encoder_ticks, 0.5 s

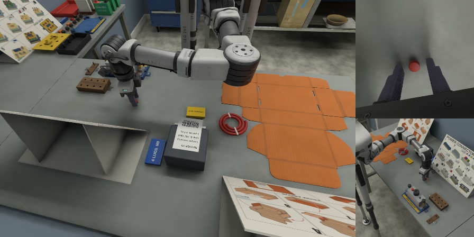R joints -16 91 87 116 88 92 157, 570 -296 22, 0 -1 -100, -97 -23 0, 38. Torso joints 563. Base. Camera 996 -6 524, -57 -16 -81, -18 98 -7
1865,3080,3038,3366,3054,3095,3836,38,563,0,0,2048

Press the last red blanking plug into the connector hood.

1865,3080,3038,3366,3054,3094,3836,3,563,0,0,2048
